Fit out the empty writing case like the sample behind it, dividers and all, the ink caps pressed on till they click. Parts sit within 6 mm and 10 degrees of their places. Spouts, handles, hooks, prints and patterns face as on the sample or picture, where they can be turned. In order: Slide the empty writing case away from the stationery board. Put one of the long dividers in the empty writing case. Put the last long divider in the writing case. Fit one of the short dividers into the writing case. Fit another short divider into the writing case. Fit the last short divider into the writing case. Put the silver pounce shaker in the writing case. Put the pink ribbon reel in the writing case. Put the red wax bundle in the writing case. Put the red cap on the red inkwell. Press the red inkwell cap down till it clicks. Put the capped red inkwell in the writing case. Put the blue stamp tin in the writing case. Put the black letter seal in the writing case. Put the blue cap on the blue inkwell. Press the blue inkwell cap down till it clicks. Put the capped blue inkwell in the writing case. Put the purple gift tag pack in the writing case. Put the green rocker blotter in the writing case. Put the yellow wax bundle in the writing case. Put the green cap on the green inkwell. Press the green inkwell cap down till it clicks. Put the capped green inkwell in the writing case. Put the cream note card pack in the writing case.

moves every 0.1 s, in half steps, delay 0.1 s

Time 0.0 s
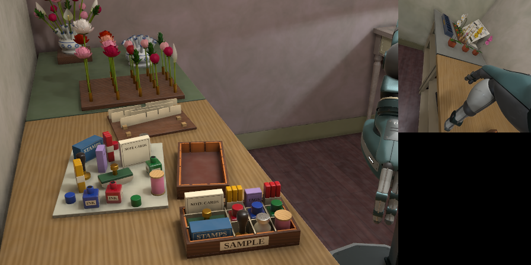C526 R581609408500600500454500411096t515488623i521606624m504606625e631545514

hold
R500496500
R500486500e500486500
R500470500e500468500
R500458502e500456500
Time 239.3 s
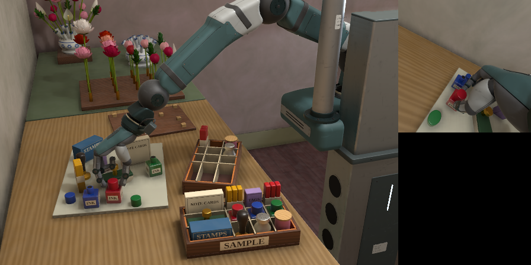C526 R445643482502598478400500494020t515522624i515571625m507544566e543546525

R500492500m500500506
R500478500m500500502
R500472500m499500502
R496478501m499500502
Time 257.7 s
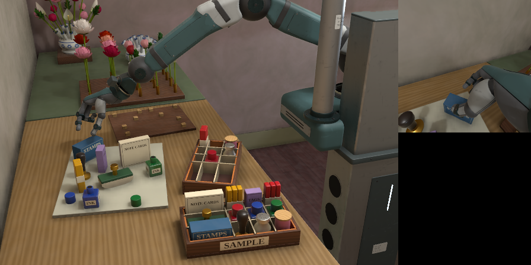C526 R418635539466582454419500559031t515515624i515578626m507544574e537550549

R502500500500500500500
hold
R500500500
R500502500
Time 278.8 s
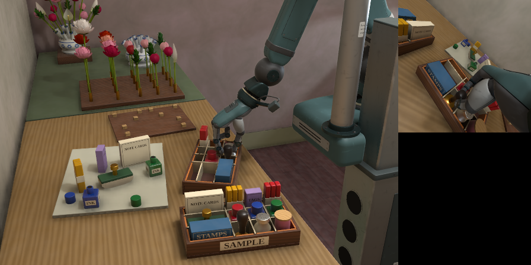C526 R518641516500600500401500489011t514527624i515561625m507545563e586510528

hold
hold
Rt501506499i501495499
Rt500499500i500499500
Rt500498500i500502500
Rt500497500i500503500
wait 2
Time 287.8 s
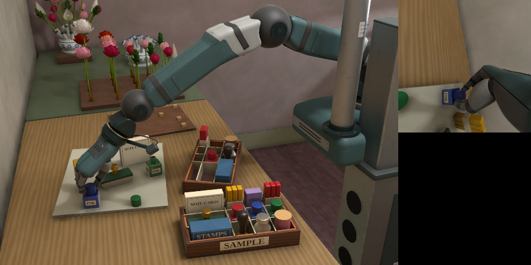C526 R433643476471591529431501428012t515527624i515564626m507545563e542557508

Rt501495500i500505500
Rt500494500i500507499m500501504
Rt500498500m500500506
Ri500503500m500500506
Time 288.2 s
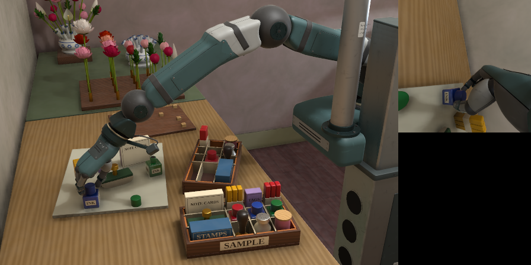C526 R433643476471591529431501428020t515522624i515570625m507544565e542557508

R500496500m499500506
R500484500i500499500m499500505
R500474500i500499500m500500502
R498476498m500500502
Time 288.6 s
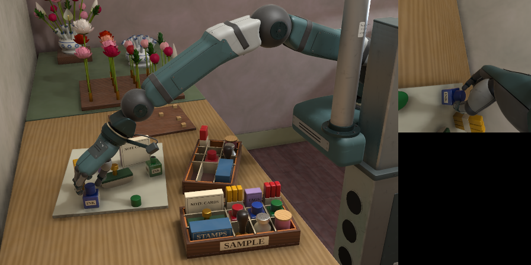C526 R432641476471591529431501428020t515523624i515571625m506544572e542555508

R496484497m500500502
hold
hold
R500498500
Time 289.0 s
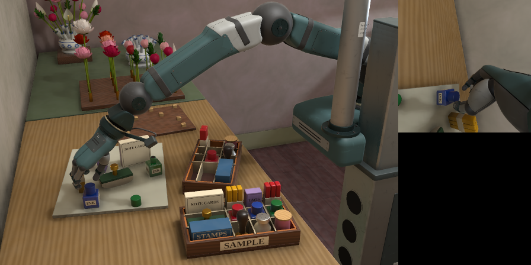C526 R432639476471591529431501428020t515523624i515571625m506543574e543555508

Rt500504500i500495500
hold
Rt500504500i500495500
Rt500504500i500495500
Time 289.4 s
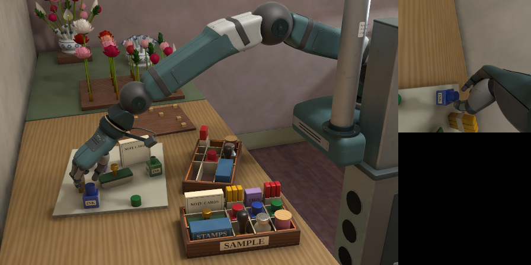C526 R432638476471591529431501428014t515526624i515567625m506543574e543555508

Ri500495500
Rt499503500i500495500
Rt500504500i501494500
Ri501494500
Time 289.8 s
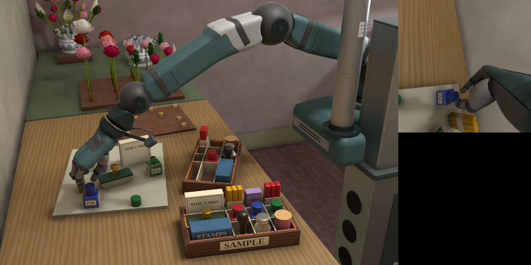C526 R432638476471591529431501428007t515530624i516561626m506543574e543555508

Rt500504500i501494500
Rt500504500i500494500
Ri500494500
Rt500504500
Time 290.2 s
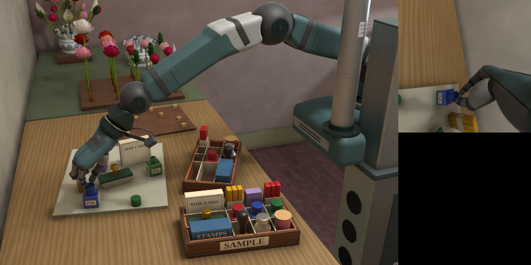C526 R432638476471591529431501428000t515535624i516554626m506544574e543555508

Rt500504500i501497499
Rt499504500
R502502500t500504500i500499500
R502506500t500505500
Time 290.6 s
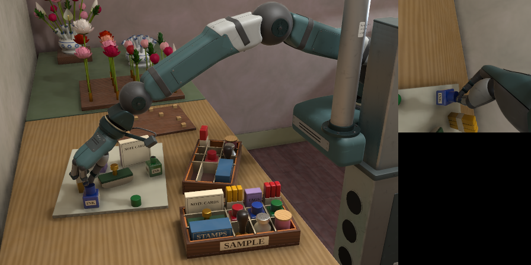C526 R432639476471591529431501428000t515538624i517552626m506544574e543555508

R502510500t500504500i500499500
R502516500t501505498i501494498m500500499
R502522500t502508497i502491497m500500497
R502526500
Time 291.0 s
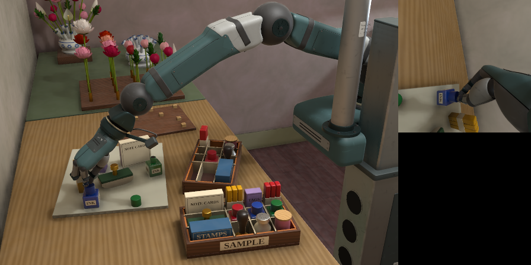C526 R432639476470591529431500428000t513541624i517552626m506544573e542555508

R502528500i502490497m500500497
Rt504507498i501489496m500500497
Rt504507498i501488496m500500497
Rt505508498i502488496m500500497
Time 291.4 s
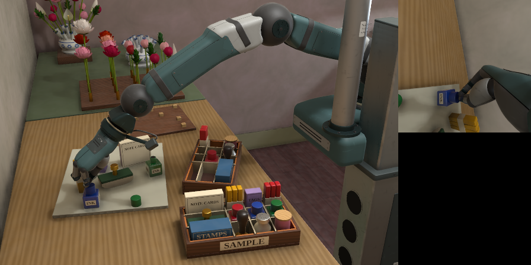C526 R432640475469591529431499428000t510543623i517551625m506544569e542556508

hold
R504528503t506509498m500500497
R504536503
R506540503m500500497
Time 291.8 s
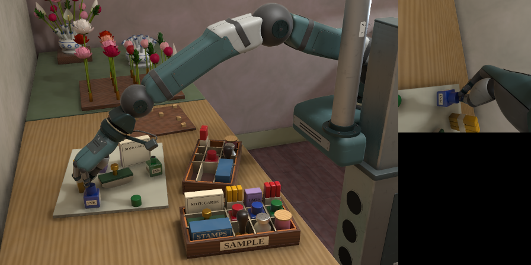C526 R432640476469591528431499428000t510543623i518550625m506544566e542556508

hold
Rm500501498
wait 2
R502524500
R502508500
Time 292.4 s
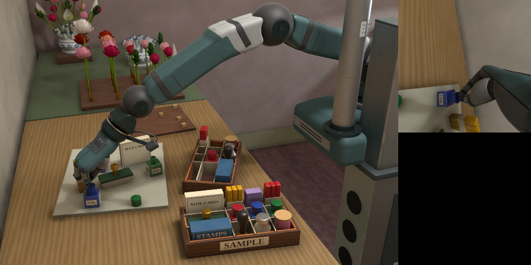C526 R432640476469591528431499428000t509544623i518550625m506545563e542556508

R500498500
R500492500t506508497m500500499
R502492500t505502499i500497499m500500502
R502494500t504490501i498514502m500499507
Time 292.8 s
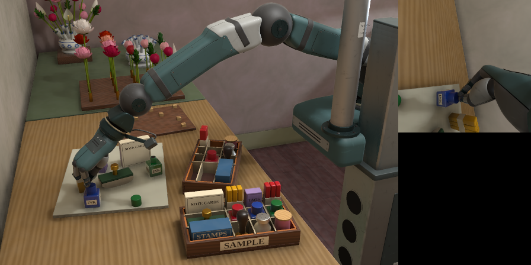C526 R432639476471591529431501428000t511542624i518549625m506545563e543555508

Rt504482501i497523502m500500508
Rt503483500i498518500m500500506
Ri499513498m500500505
Rt500495500m500500502
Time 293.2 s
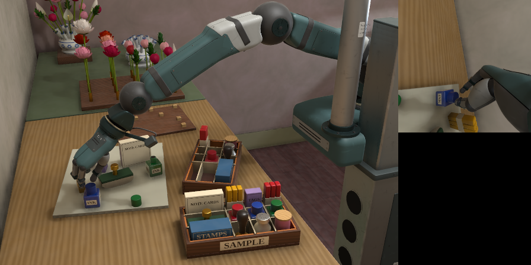C526 R432638476471591529431501428015t515526624i516566626m506544571e543555508

Rm500500502
hold
hold
R500502502
R502512502498502500500
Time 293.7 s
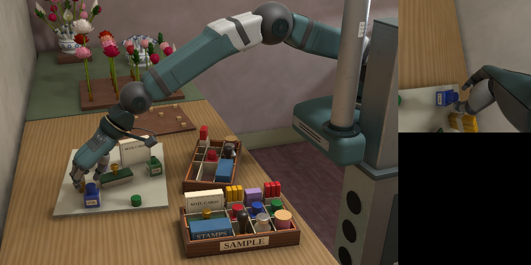C526 R432639476471591529431501428021t515522625i516571625m506544574e543555508

R503522505
R501524504
R500518502
R500510500
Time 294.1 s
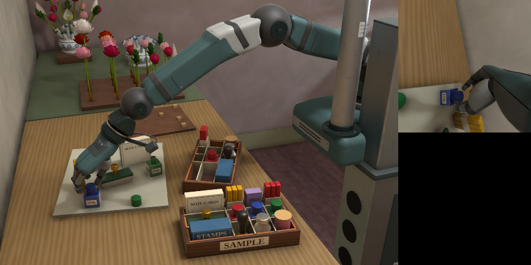C526 R432643476471591529430500428021t515522625i516571625m506544574e542557508

hold
hold
Rt500507500i499495500
hold
Rt500507500i500495500
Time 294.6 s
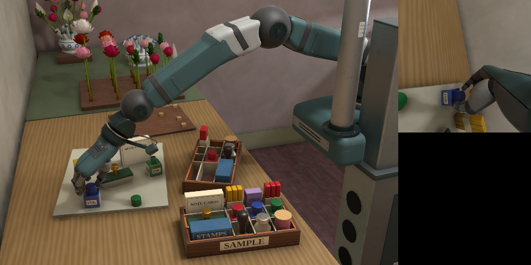C526 R432643476471591529430500428017t515525625i515569625m506544574e542557508

Rt501500500i500494500
hold
Ri500494500
Rt500507498i500498499
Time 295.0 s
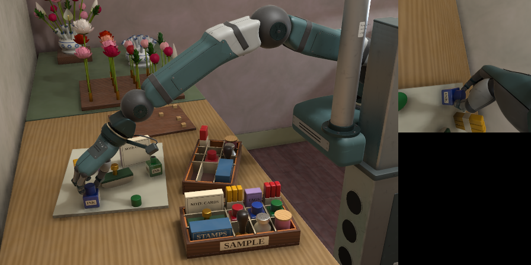C526 R432643476471591529430500428014t515526625i515564626m506544574e542557508

Rt500511498i501496499m500499497
Rt500509498i501498498m500500497
Ri501495499m500500497
Rm500500497
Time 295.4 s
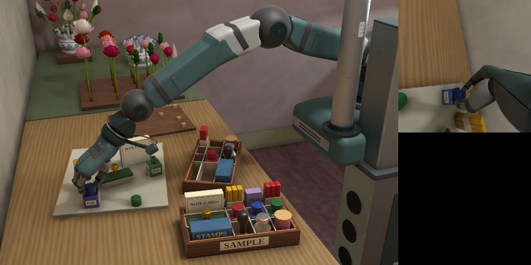C526 R432643476471591529430500428011t515529624i516565625m506544571e542557508

Rm500500497
Rt501507499i501493498m500500497
Rm500500497
Rm500500497
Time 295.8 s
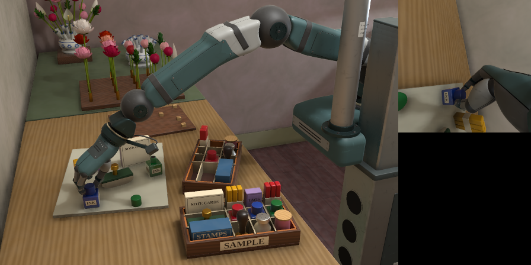C526 R432643476471591529430500428011t515529624i516564626m506544568e542557508

Rt501508498
hold
Rt501509498m500500499
Ri501493498
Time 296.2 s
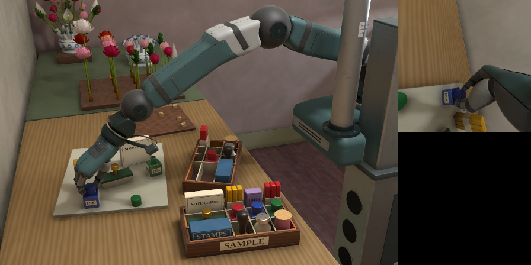C526 R432643476471591529430500428010t515529625i516564625m506544565e542557508

Rm500501499
R500496500i501492498m500501499
R500472500t501509498
R504446501m500500499
R519426511500502500500i501491498
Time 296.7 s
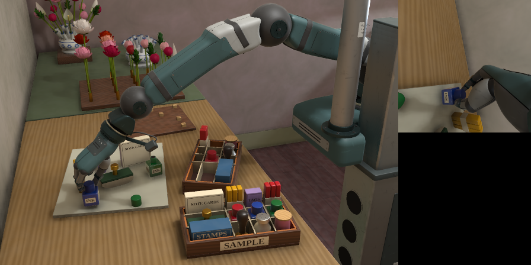C526 R432638476471591529430500428011t515529624i516564625m506545564e543554509

R535424523t501510498m500500499
R557444541498504500500t501511497i501489497
R577472554498506500500
R586490559500506498500
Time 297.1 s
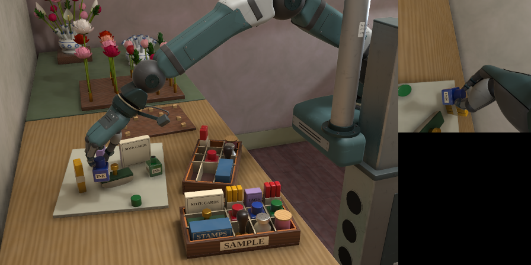C526 R444626484471592529428499431010t515530624i515564626m507545563e553536513

R586496561500506498500i502488497
R586500561500508498500
R588500562498508498500
R588500564500508498500
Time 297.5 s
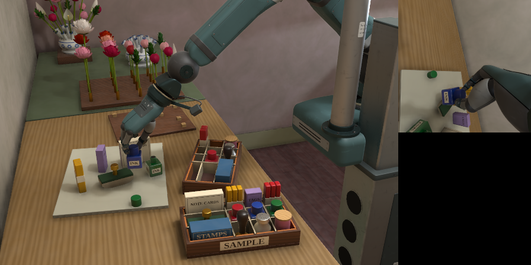C526 R463626497473592529425499434010t515530624i515564626m507545563e565523519

R588500564500508498500
R586500563500510498500
R586500561500510498500
R586500561500510498500
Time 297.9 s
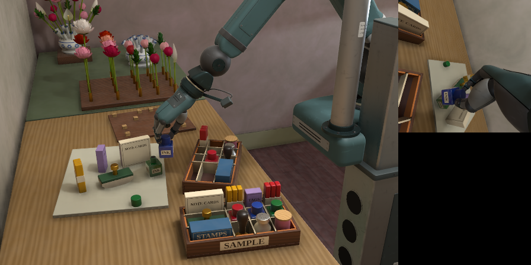C526 R482626509476592531421499439010t515530624i515564626m507545563e577514525

R586500563500512498500
R586500563498514498500
R584500561498514498500
R575506556500512498500
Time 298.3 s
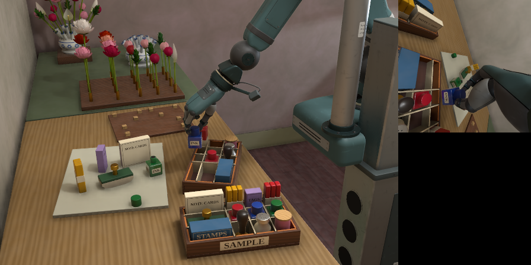C526 R501626522479593532415499447010t515530624i515564626m507545563e590508529

R560512547500510498500
R534524529
R512532514500502498500
R501524504
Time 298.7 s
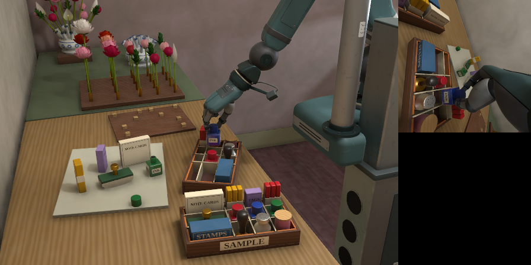C526 R509631528481593533413500451010t515529624i515564626m507545563e592508530

R500508502
hold
hold
hold
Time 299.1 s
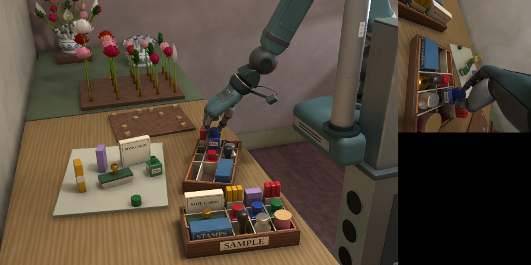C526 R509632528481593533413500451010t515529624i515564626m507545563e591508530

hold
R500500500500500500500
R500504502498504500500
R497508504496506501500
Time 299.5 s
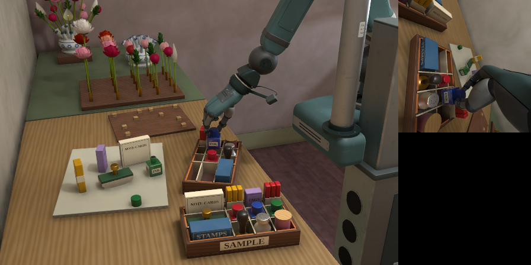C526 R509632528482593532412500452010t515529624i515564626m507545563e590508531

R497508504
R500510502
R502510500
R502510500
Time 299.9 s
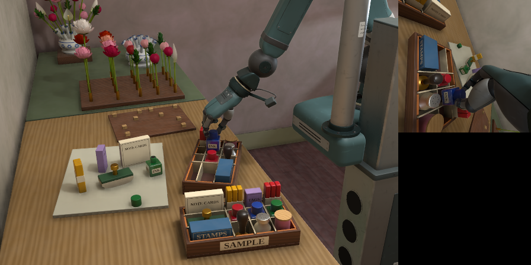C526 R509634529482593532411499454010t515529624i515564626m507545563e588509531

R500510500
R500512500
R500512500
R500510500
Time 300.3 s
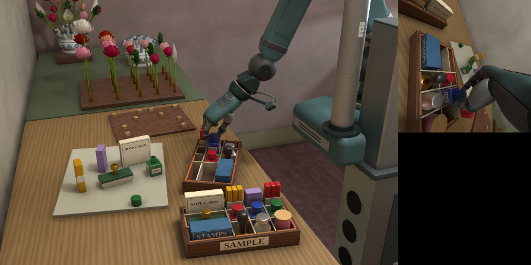C526 R509637529482593532411499453010t515529624i515564626m507545563e585510530

R500510500
R500510498
R502510498
R502510498
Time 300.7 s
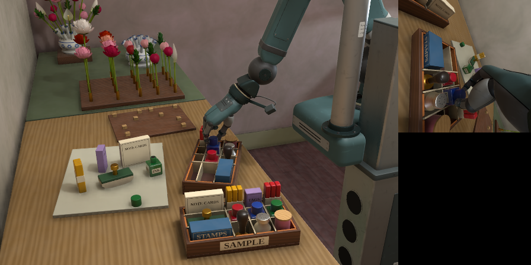C526 R509639529482593532412498453010t515529624i515564626m507545563e583511530

R500512500
R500512500
R500510500
R502510498
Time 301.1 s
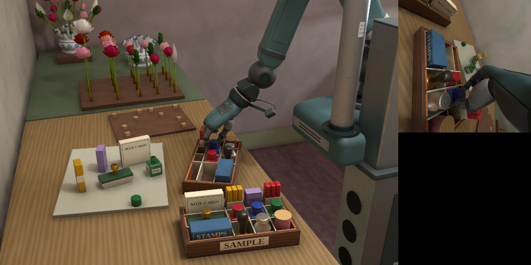C526 R509642528482593532412498453010t515529624i515564626m507545563e580512530

R502510498
R500510500
R500506500
hold
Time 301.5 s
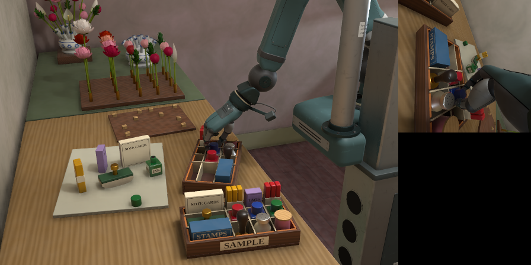C526 R509644528482593531412498453010t515529624i515564626m507545563e578513530

hold
hold
hold
hold
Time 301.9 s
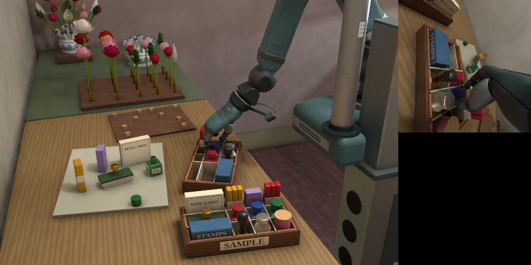C526 R509644528482593531412498453010t515529624i515564626m507545563e578513530

R500500500t501505499i501494499
Rt500501500i500499500
Rt500498500i500502500
Rt500497500i500503500
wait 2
Rm500500501
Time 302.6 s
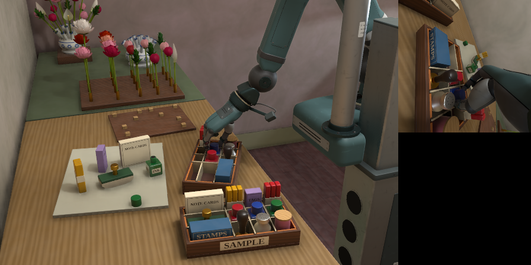C526 R509644528482593531412498453015t515526625i515567626m507545563e578513530

Rm500499505
R500484500498502500500t500498500i500503500m500498507
R498458500m500499507
R478444499494506499500m500500505
R442448495490512497500m500500504
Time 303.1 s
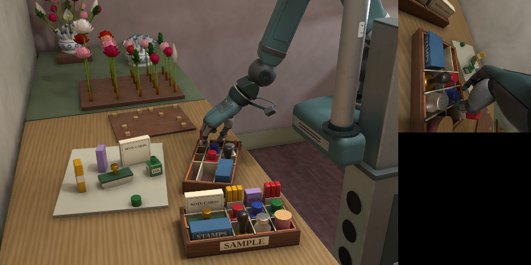C526 R507637528483594530410498456018t515524625i516570626m507543571e584510530

R410464495486516496500
R394478492484518496500m500500502
R390486492484518496500i500499499
R390488492484518496500
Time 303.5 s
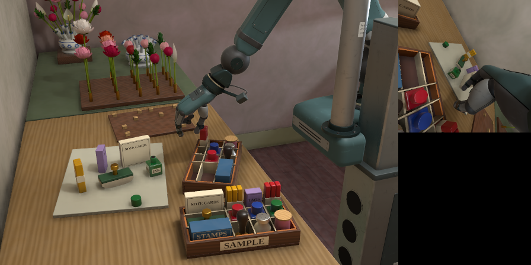C526 R486631526490597521405497468018t515524625i516570626m507543574e577514530

R390490492484518498500
R392490492486518498500
R392488492486518498500
R392488494486518498500
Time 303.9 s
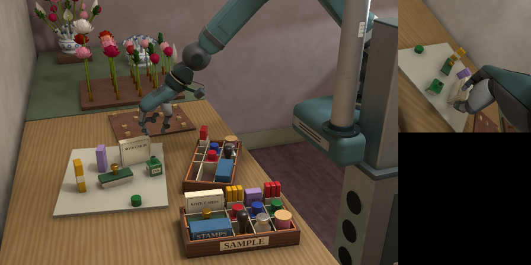C526 R463629524495599512402498481017t515524625i516569625m507543574e563523530

R390490494486518498500
R390490492486518498500
R398492493486518498500
R410494493488516498500
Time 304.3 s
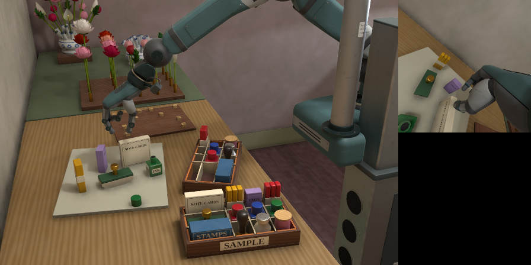C526 R440627522499600502400500495017t515524625i516569625m507543574e549538530

R434506496492512499500
R464524499496506501500
R488526500498504502500
R498512500
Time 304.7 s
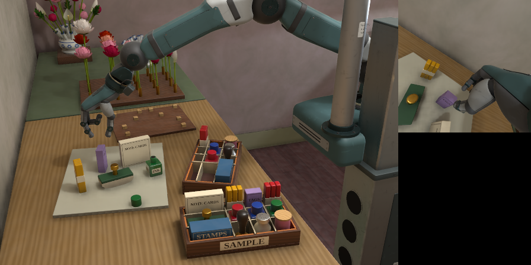C526 R431630522500600497400500501017t515524625i516569625m507543574e543548529

hold
hold
R501514492
R502530486500498500500
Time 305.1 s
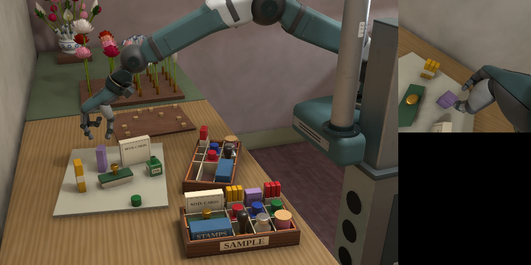C526 R431632521500600497400500501017t515524625i516569625m507543574e542548529

R502534488
R501530494
R501524496
R500518498
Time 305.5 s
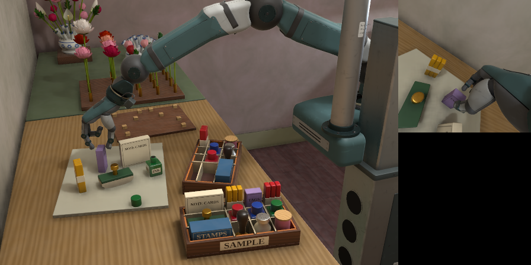C526 R431638519500600497400500500017t515524625i516569625m507543574e541551528

R500510500
hold
hold
Rt500506500i499496500
hold
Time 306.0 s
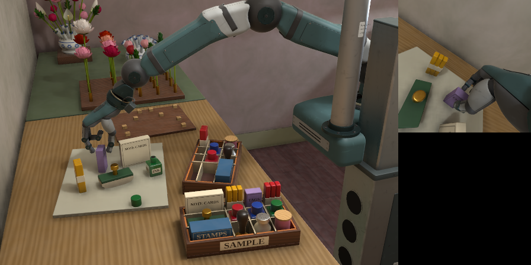C526 R431640519500600497400500500017t515524625i516569625m507543574e540552528

Ri500496500
Rt500505500i500496500
Rt500505500i500496500
Rt500505500i500496500
